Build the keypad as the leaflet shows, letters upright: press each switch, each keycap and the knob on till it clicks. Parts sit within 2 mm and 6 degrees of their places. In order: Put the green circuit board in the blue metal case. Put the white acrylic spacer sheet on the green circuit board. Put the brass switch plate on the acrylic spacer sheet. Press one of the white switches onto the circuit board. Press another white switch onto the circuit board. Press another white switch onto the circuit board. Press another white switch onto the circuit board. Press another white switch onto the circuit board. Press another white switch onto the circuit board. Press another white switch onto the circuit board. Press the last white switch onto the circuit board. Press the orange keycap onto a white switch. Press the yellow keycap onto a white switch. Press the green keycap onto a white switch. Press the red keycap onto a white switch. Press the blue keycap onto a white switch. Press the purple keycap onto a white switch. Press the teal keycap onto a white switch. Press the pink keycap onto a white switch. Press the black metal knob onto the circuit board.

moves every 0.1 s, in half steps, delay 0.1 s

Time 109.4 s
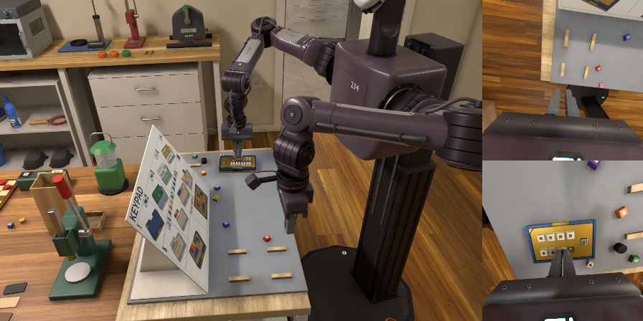C535 R492693540500600500400500503003e521596602 L524658408500600500492500600009e588577373

R501512501
R501518501
R501522501
R501522501 L499500501
hold
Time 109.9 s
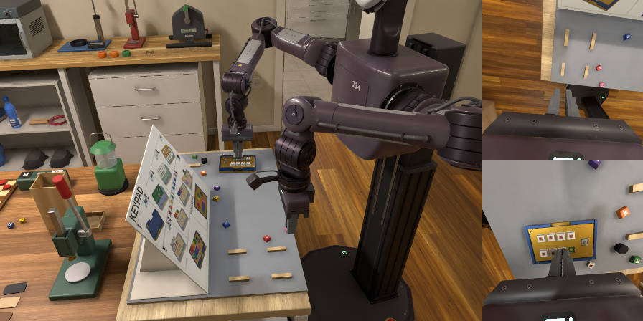C535 R492693540499600500400499503003e521596601 L524658408500600500492500600009e587577373

hold
hold
R501510501499500499510
R501502501499500499507
R501500501500500500500
hold
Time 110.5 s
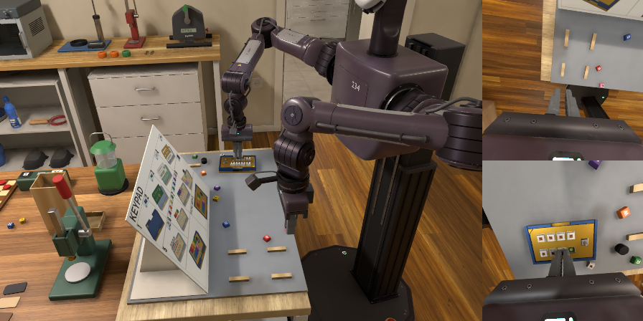C535 R492693540501600500400501503003e521596602 L524658408500600500491500600009e587577373

hold
hold
hold
R500484503500502500500
R496470507500506500500
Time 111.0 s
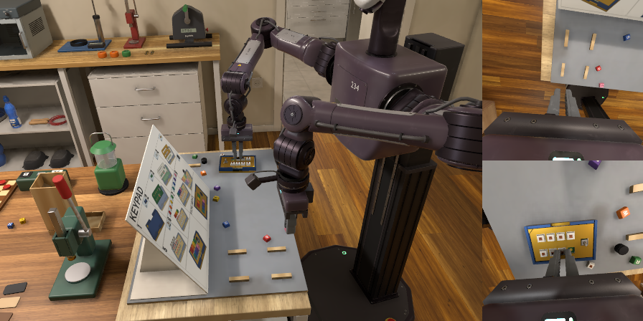C535 R492692540500600500400500504010e521596602 L524658408500600500491500600009e588577373

R481466518500522500503
R464470532500538500503
R454480542500548500503
R450492546500552500503e503496500
R459502538500544500500
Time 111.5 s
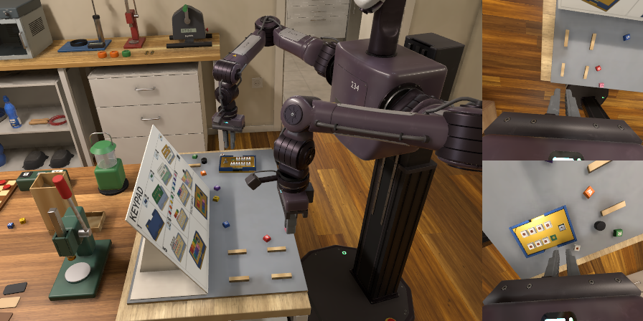C535 R482686549501600500408501539013e525595605 L524658408500600500491500600009e588577373

R470506527501530501500
R487508515501518501500
R496506507
hold
R501500499500500500500
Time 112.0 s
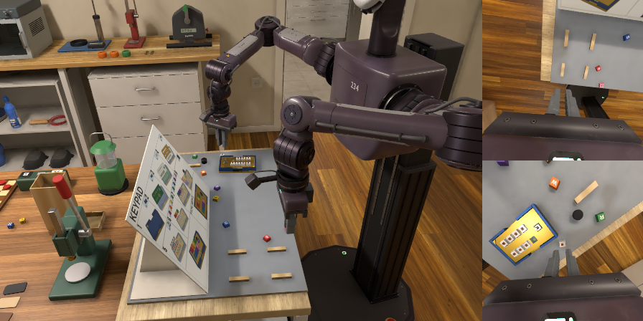C535 R478688553500600500415500553013e525596605 L524658408500600500492500600009e588577373

hold
hold
hold
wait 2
R501516499
R501534499500498500500
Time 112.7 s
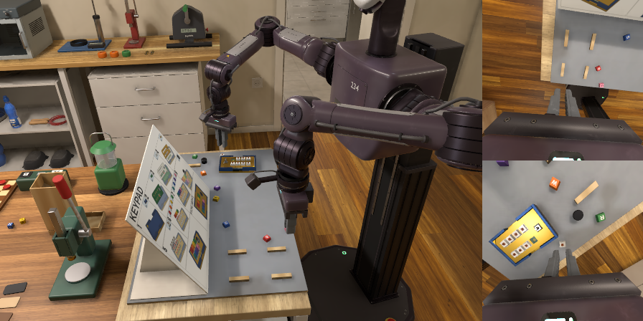C535 R478690553500600500415500553013e524596605 L524658408500600500491500600009e588577373

R501538499
R501532499
R503522500
R501510501
R501502501
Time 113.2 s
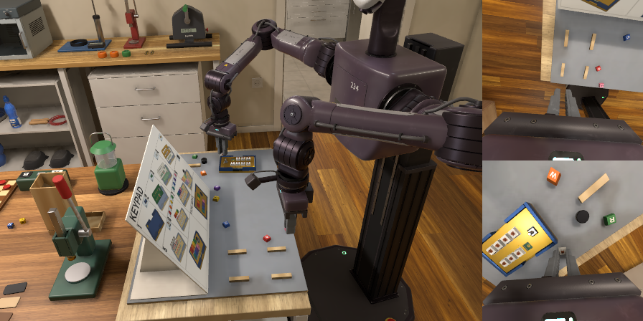C535 R477697552500600500415500552013e522598603 L524658408500600500492500600009e588577373

hold
R503498500500500500487
hold
hold
hold
hold
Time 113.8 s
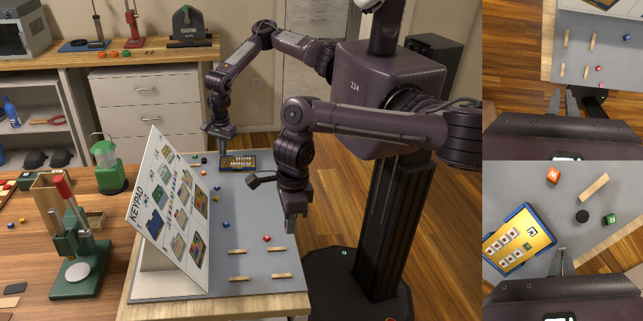C535 R477697552500600500415500552003e522598603 L524658408500600500491500600009e588577373

hold
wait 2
R503482500
R504464499500498500500
R511452489500486500500
R521450476500472500500
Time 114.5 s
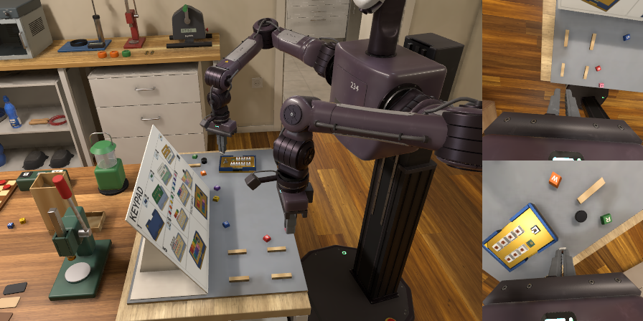C535 R478691552500600500412500548003e524597604 L524658408500600500492500600009e588577373

R534462461500454500500
R543482452500444500500e486482483
R537498458500450500500
R526504469500464500500
R517508483500480500500
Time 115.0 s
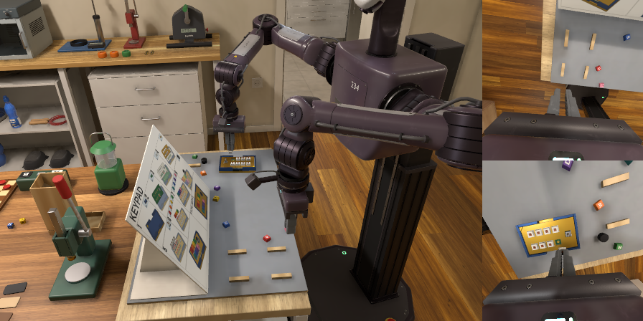C535 R487686541500600500400500507003e521593602 L524658408500600500491500600009e588577373

R509506494500492500500
R504502499
hold
hold
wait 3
R501510499
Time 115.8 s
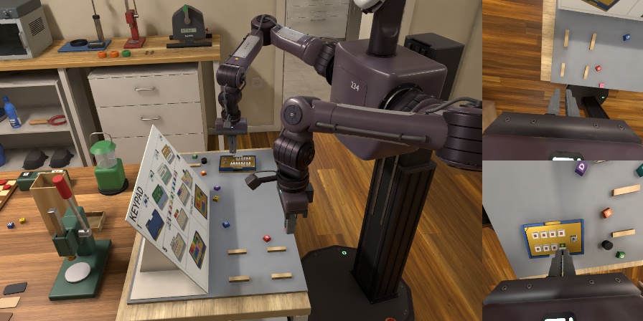C535 R488687540500600500400500503003e521593601 L524658408500600500492500600009e588577373

R501520499
R503522500
R501518501
R500512500
R503510500
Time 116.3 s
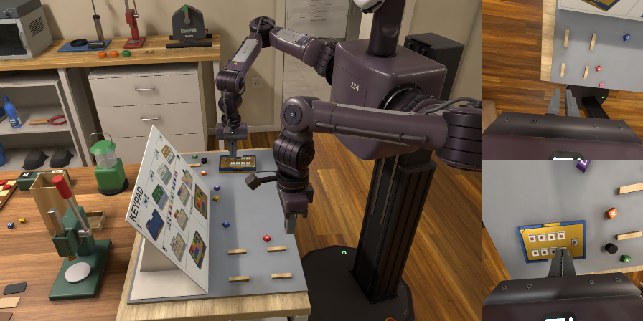C535 R488692540500600500400500503003e519595600 L524658408500600500491500600009e588577373

R503512500
R501512501
R501518501
R501522501
R503522500
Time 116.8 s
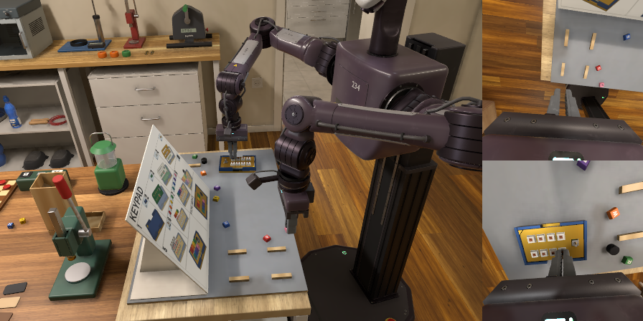C535 R488693540500600500400500503003e519596600 L524658408500600500492500600009e587577373

hold
hold
R501510501499500499510
R501502501499500499507
R503500500
R503500500
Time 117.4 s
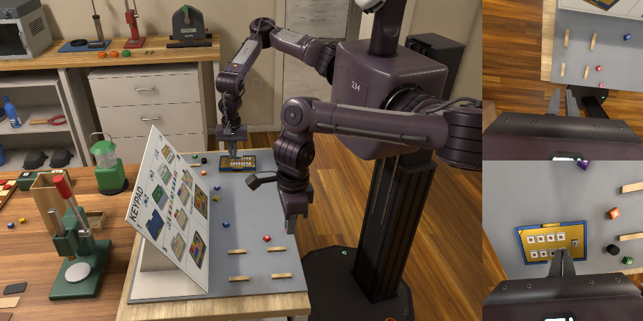C535 R488693540500600500400500503011e519596600 L524658408500600500491500600009e587577373

hold
hold
hold
hold
hold
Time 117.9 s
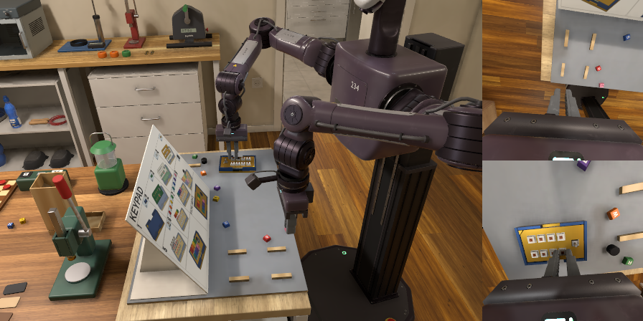C535 R488693540500600500400500503010e519596600 L524658408500600500491500600009e588577373

hold
R501484501
R499470499500498500516
R479462487500488500500
R458464474500476500500e472472460
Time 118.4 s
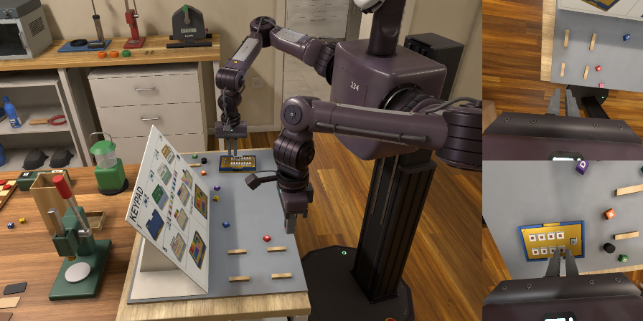C535 R484687538500600500400500497010e519594599 L524658408500600500492500600009e588577373

R437474461500466500500
R424486454501460501500
R424496454500460500500
R431502458500464500500
R448510470499472501500
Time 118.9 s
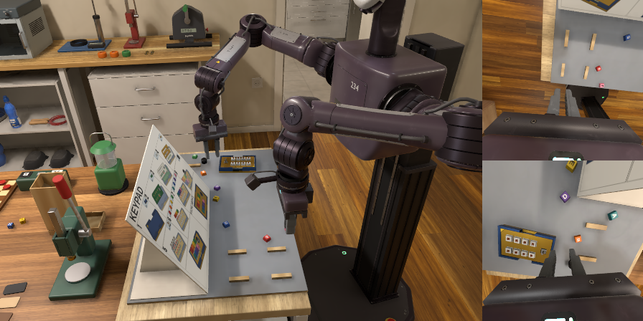C535 R466685527501600500406501465026e508589582 L524658408500600500492500600009e588577373

R466514480499480501500
R483510491500490503500
R496506499
R500504500500500500500
hold
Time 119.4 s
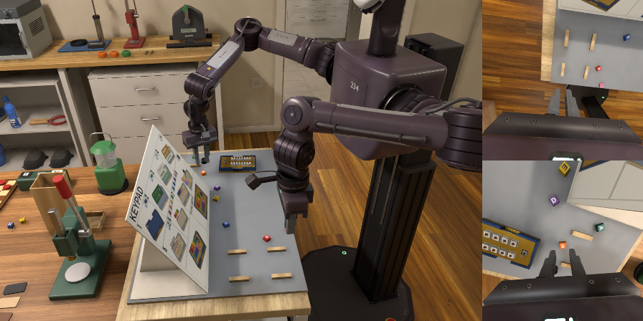C535 R461688524500600500410500456026e505590577 L524658408500600500492500600009e588577373

hold
hold
R503522500
R503544500
R503550500
R500542500
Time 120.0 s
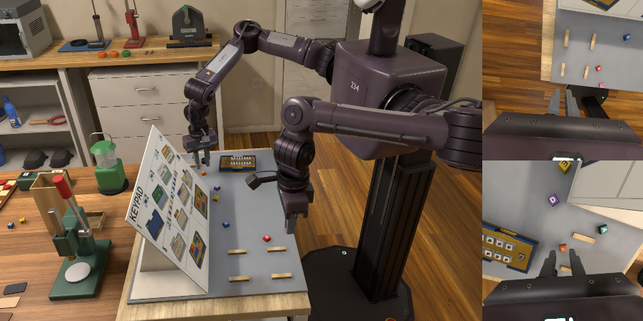C535 R461694524500600500410501456026e504594575 L524658408500600500491500600009e588577373

R501528501
R503512500
R503502500
hold
R501500501500500500474
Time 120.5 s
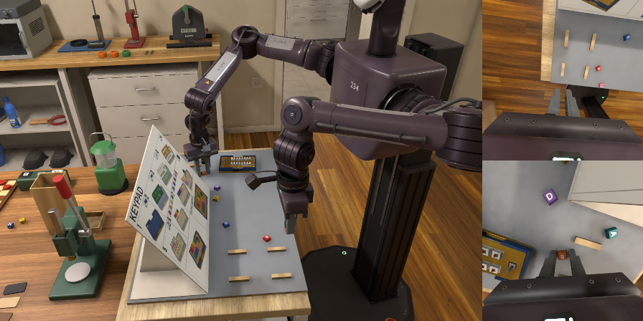C535 R461700523500600500410500456026e504596574 L524658408500600500492500600009e588577373

hold
hold
hold
hold
hold
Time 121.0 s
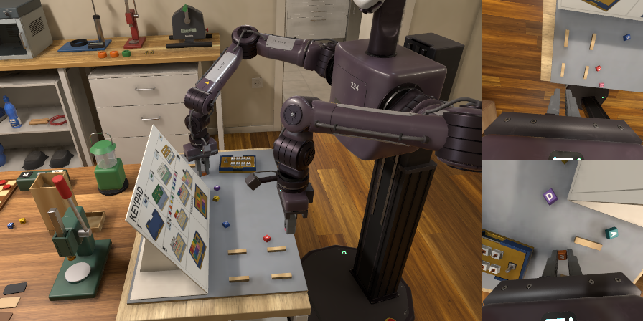C535 R461700523500600500410500456016e504596574 L524658408500600500491500600009e588577373

hold
hold
R504482501
R506464503500504500500
R517452503499524501500
R531452506500548500500e514480526
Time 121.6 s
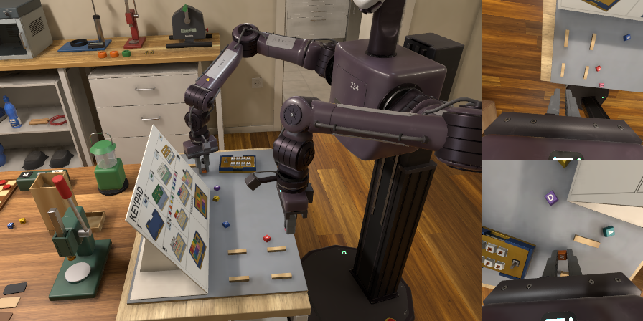C535 R461695524500600500408500460017e505594577 L524658408500600500492500600009e588577373

R544458510500568500500
R552468510500582500500
R556480512500590500500
R556486512501590499500e517498531
R558490513500590497500e517488523
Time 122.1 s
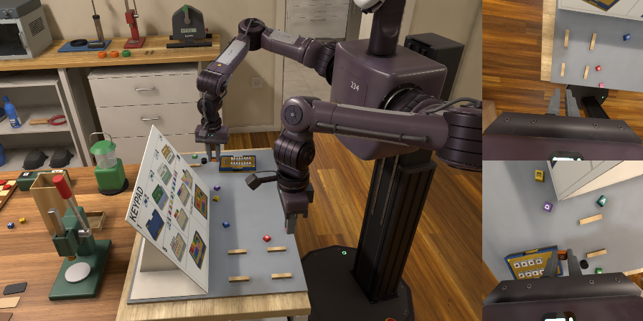C535 R476686527500600500408499539017e510592587 L524658408500600500491500600009e588577373

R556492512499590499500e518496527
R556498512500590500500
R556502512500590500500e514504520
R552504510500584500500e514492517
R547506510500574500500
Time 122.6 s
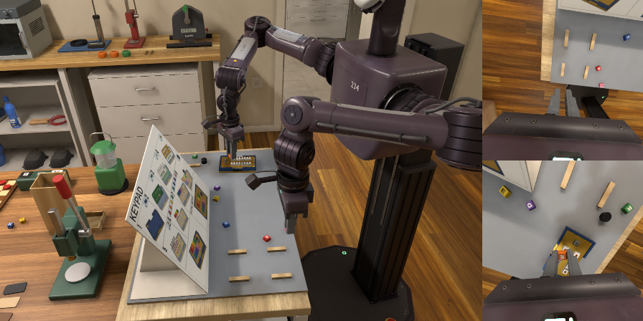C535 R490685529500600500461500592017e516592595 L524658408500600500492500600009e588577373

R538512507501560499500
R527514505500542497500
R516510504500524500500
R507506501500510500500
R503504500
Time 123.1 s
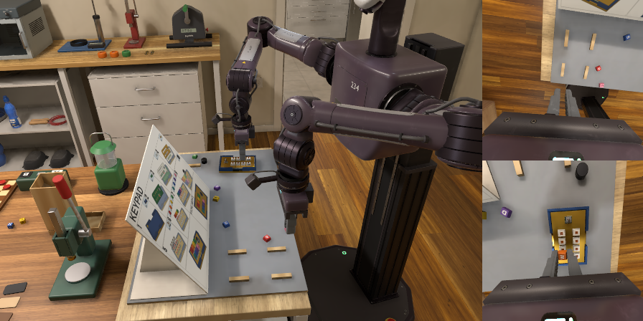C535 R497688531500600500503500600017e517594597 L524658408500600500492500600009e588577373

hold
hold
hold
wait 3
R501508501496498499500
R501516501493498496500
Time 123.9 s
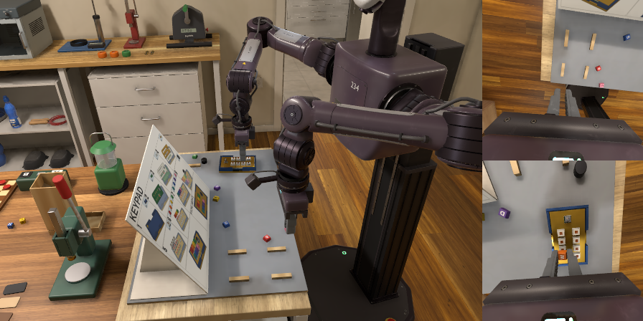C535 R497689531501600499502501600017e517595597 L524658408500600500492500600009e588577373

R503518503494498497500
R503514500
R503510500
R501510499500500500500
R500512500
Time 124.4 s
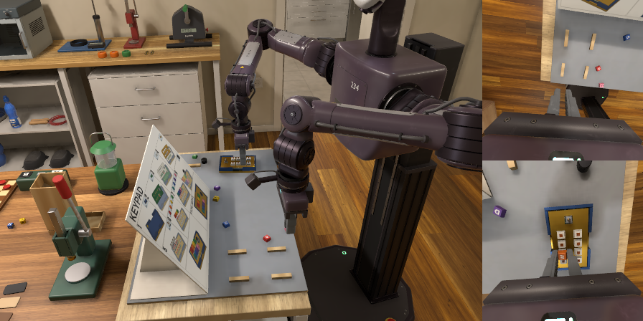C535 R497693531502600497501503600017e517597598 L524658408500600500491500600009e588577373

R501516501
R501516501
hold
hold
R501508501500500500510
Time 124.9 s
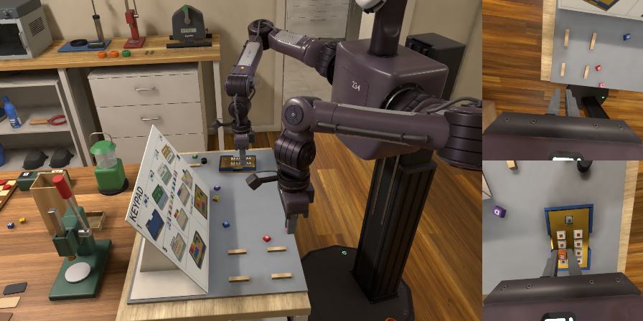C535 R497693531502600497501503600017e517597598 L524658408500600500492500600009e587577373

R501500501500500500505
hold
hold
R503500500500500500500
R503498500
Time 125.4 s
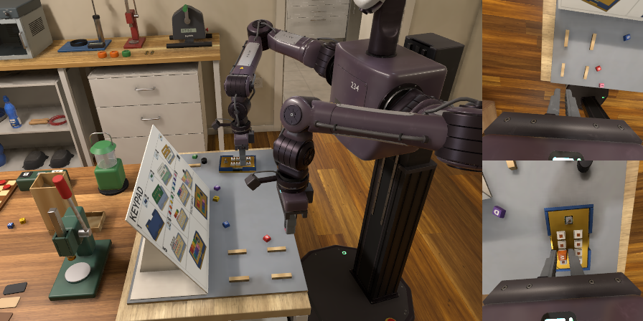C535 R497693531503600497501503600022e517597598 L524658408500600500491500600009e588577373

hold
hold
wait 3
R501482501
R499466499500504500504
R493464484500524497500e492478486
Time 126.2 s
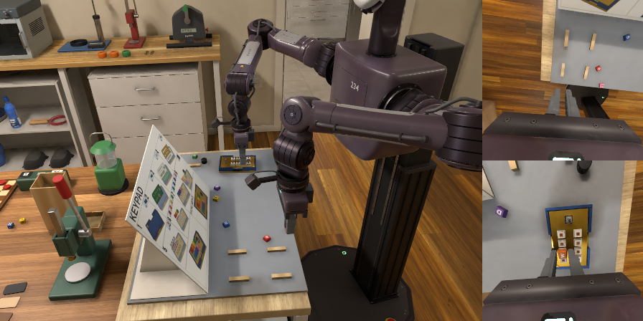C535 R497690531502600496503503600022e518596599 L524658408500600500492500600009e588577373

R486468466500548494500
R478476452500566492500
R474484445497578489500
R472490440496584490500
R471492439494584491500
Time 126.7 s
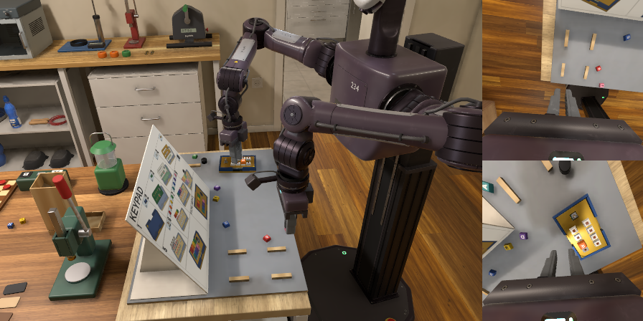C535 R489684516507599491568502573026e511594589 L524658408500600500492500600009e588577373

R471496439493584493500e478510466
R471498439492584494500e481512469
R469500440490584496500e483516472
R467504440490584496500e483520472
R469506446490578498500e485522473
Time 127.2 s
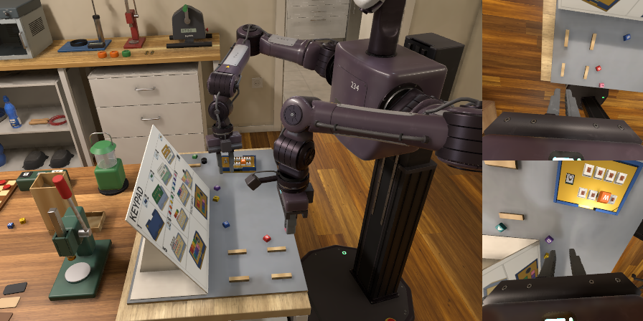C535 R480684498500598479600500501026e506598581 L524658408500600500491500600009e588577373

R472508452492570500500e486518474
R479512462493554501500
R486514474494538500500
R493510487496522501500
R499508496
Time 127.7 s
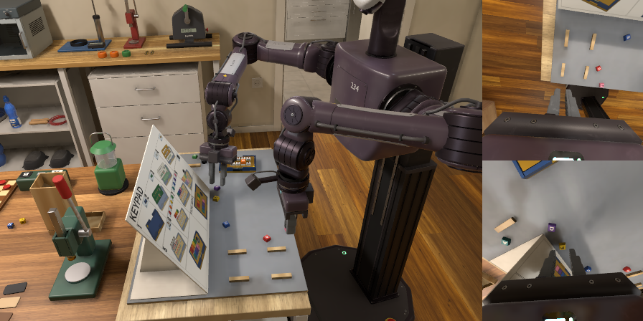C535 R475688490491597476593500463026e503602576 L524658408500600500492500600009e588577373

hold
R501500501500500500500
hold
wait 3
R501498504
hold
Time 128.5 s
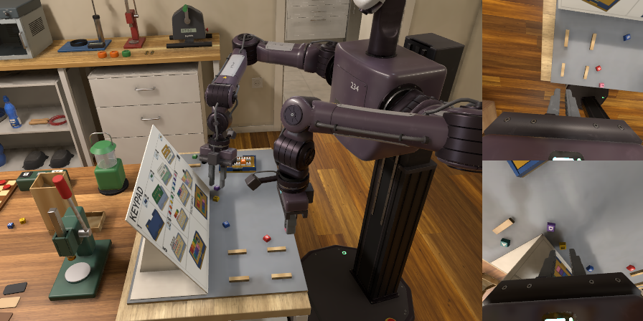C535 R475688491491597476593500463026e503603576 L524658408500600500491500600009e588577373

hold
hold
R500510494518500493500
R497520489534500486500e470482389
R497528486533500488500e478476387
R499536493526500492500e490482409
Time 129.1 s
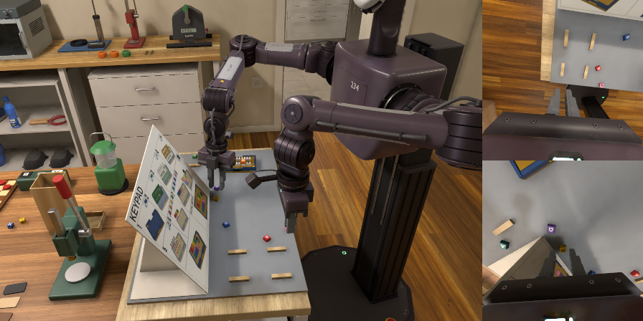C535 R474691489497600492593500463026e499599559 L524658408500600500491500600009e588577373

R501536499513500496500e496494442
R501530501e499502473
R503522506e499510490
R501512504500500500474
R500512503
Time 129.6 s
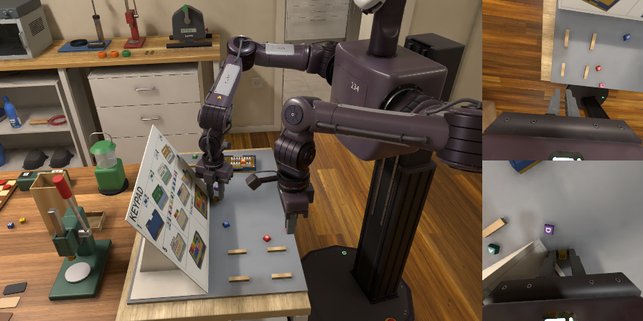C535 R475698488500600500593500463026e499599551 L524658408500600500492500600009e588577373

hold
hold
hold
hold
hold
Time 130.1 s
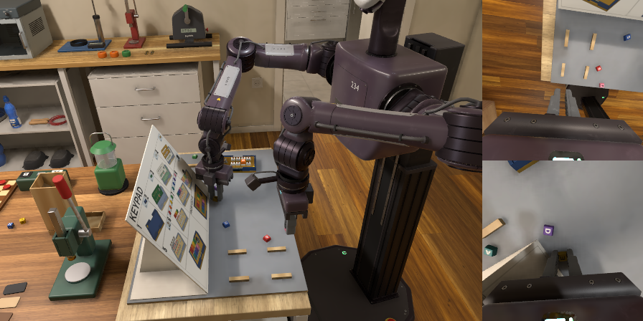C535 R474700488500600500593500463017e499599551 L524658408500600500492500600009e588577373

hold
R501484504
R503466509499494501500
R508454520499476501500
R517450537500456500500
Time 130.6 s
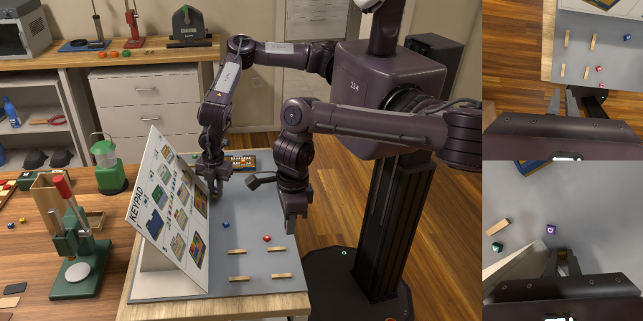C535 R475694490499600500596501471017e499596554 L524658407500600500491500600009e588577373

R524456553500438500500
R526466561500424500500
R526476567501418499500e519466554
R528484568501416499500e522468551
R529490567500416500500e525476557
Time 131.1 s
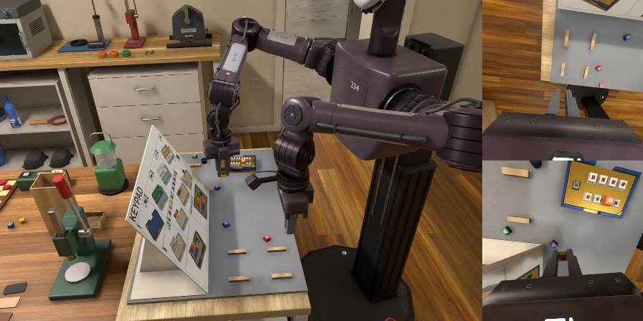C535 R482685506500600500591500541017e504586571 L524658408500600500491500600009e588577373

R528492565500416500500
R526496567501416499500
R528500565501416499500
R526506561500422500500
R524510555500430500500e525516551
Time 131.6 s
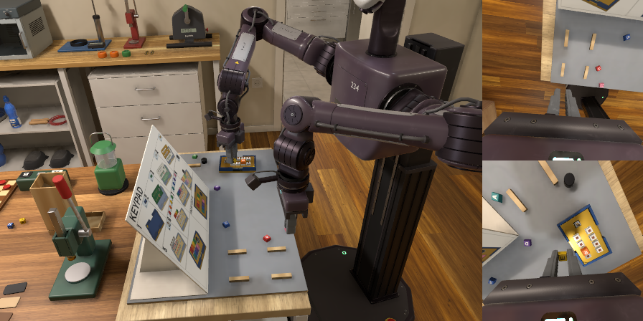C535 R489685524500600500535500594017e513584587 L524658408500600500492500600009e588577373

R518512544500444500500
R512514530500462500500
R508512517500480500500
R504508507500492500500e500512506
Re497512500
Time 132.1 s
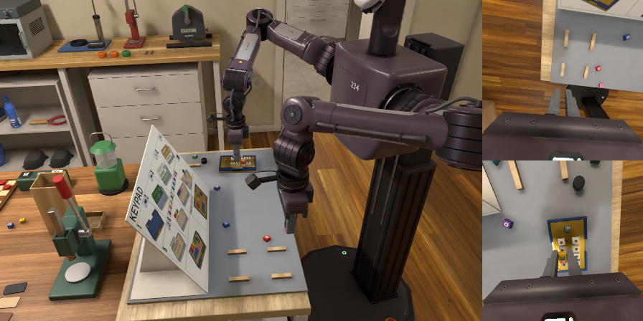C535 R492688531500600500503500600017e516588594 L524658408500600500491500600009e588577373

hold
hold
hold
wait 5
R500508500
R500516500500498500500
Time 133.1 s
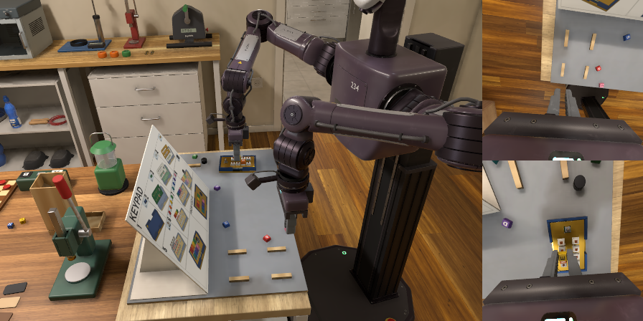C535 R492689531500600500503500600017e516588594 L524658408500600500492500600009e588577373

R500516500
R500514500e493514496
R503512500e494520500
R503512500e496518501
R501512501
